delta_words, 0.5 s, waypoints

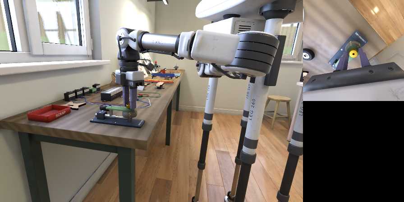R -75 176 594, 1 100 -1, 67 -1 -75, 32. Base. Camera 252, 1 26 96, 100 -2 0

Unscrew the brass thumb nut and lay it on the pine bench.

R right 0 cw 1 close 32
